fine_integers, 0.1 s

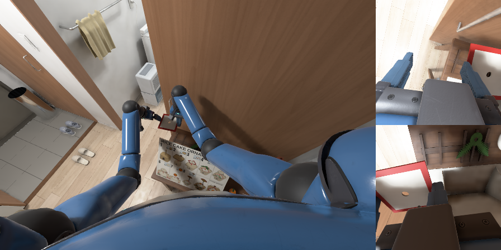R 551 -32 240, -17 7 -98, -39 -92 1, 0. L 623 132 237, 34 -25 -91, -38 -92 11, 93. Base. Camera 98 -11 956, 52 -8 -85, -16 -99 0
55061,-3154,24020,-30322,6225,2887,0,62312,13163,23685,28480,-5380,5744,9327,0,0,0

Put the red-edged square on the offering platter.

55132,-3012,24096,-30254,6229,2838,18,62251,12981,23695,28411,-5415,5713,9400,-1,-1,-11
